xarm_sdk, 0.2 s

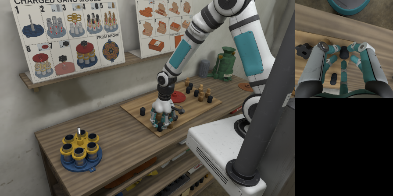R 431 157 57, 0 0 -100, 44 90 0, 40, tips 0 -28 146, 27 -9 146, 17 22 146, -17 23 146, -26 -8 147. Base. Camera -305 629 723, 76 -40 -52, -42 -90 7
arm.set_servo_cartesian([431.0, 157.4, 56.8, 179.9, -0.1, 153.8])
arm.set_gripper_position(216)
arm.move_thumb(0.0, -28.3, 146.3)
arm.move_index(27.1, -8.5, 146.2)
arm.move_middle(16.5, 22.4, 146.2)
arm.move_ring(-16.6, 22.8, 146.5)
arm.move_little(-26.5, -8.4, 146.8)
base.move(0.0, 0.0, 0.0)

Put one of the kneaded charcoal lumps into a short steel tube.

arm.set_servo_cartesian([431.0, 156.9, 49.5, 179.8, 0.0, 153.8])
arm.set_gripper_position(223)
arm.move_thumb(0.0, -28.2, 146.3)
arm.move_index(27.4, -8.6, 146.2)
arm.move_middle(16.6, 22.5, 146.2)
arm.move_ring(-17.0, 23.2, 146.5)
arm.move_little(-26.7, -8.5, 146.8)
base.move(-0.1, -0.1, 0.0)
